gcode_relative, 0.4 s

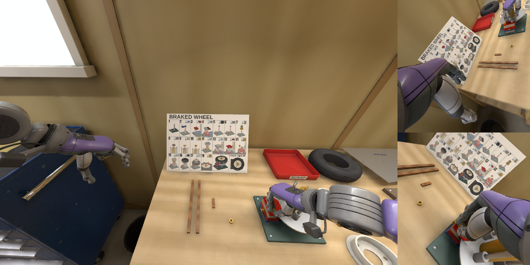R 397 -246 916, 1 0 -100, 95 32 0, 3, tips 15 37 124, 25 54 126, 6 57 126, -10 43 56. L 422 271 1068, 0 0 -100, -70 71 0, 75, tips 15 -2 125, 24 -92 126, 7 -92 126, -10 -40 66. Base. Head 1 33. Camera 160 2 1373, 84 2 -54, 2 -100 0

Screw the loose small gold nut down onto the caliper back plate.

T1 G91 G1 X0.8 Y0.3 Z0.2 A0.1 B0.0 C4.4 S6.8
T1 M100 (thumb) -0.8 -12.5 4.1
T1 M100 (index) 3.3 10.8 3.4
T1 M100 (middle) 0.2 8.6 3.0
T1 M100 (ring) 0.0 -1.1 1.1
T2 G91 G1 X0.0 Y0.0 Z0.0 A0.0 B0.0 C0.0 S74.2
